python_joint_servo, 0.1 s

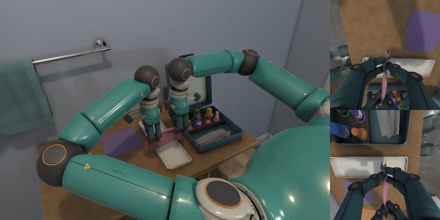R joints 138 35 -71 95 100 -99 -81, 462 62 118, 10 -2 -99, -99 13 -11, 0, tips 0 -7 143, 12 6 145, -12 6 145. L joints 122 73 -58 117 -78 100 67, 476 165 118, 11 -2 -99, 99 -12 11, 0, tips 0 8 143, 12 -7 145, -12 -7 145. Torso joints 267. Camera -40 427 593, 71 -45 -54, -56 -83 -5
right.servo_j([2.404, 0.606, -1.236, 1.651, 1.746, -1.720, -1.416])
right.gripper.move(0.000)
right.move_thumb(0.000, -0.007, 0.143)
right.move_index(0.012, 0.006, 0.145)
right.move_middle(-0.012, 0.006, 0.145)
left.servo_j([2.128, 1.281, -1.019, 2.047, -1.358, 1.753, 1.170])
left.gripper.move(0.000)
left.move_thumb(0.000, 0.008, 0.143)
left.move_index(0.012, -0.007, 0.145)
left.move_middle(-0.012, -0.007, 0.145)
torso.move(0.267)

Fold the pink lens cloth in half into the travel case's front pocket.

right.servo_j([2.387, 0.678, -1.227, 1.720, 1.735, -1.729, -1.415])
right.move_thumb(0.000, -0.005, 0.142)
right.move_index(0.012, 0.004, 0.144)
right.move_middle(-0.012, 0.004, 0.144)
left.servo_j([2.150, 1.203, -1.031, 2.024, -1.393, 1.754, 1.211])
left.move_thumb(0.000, 0.005, 0.142)
left.move_index(0.012, -0.005, 0.145)
left.move_middle(-0.012, -0.005, 0.144)
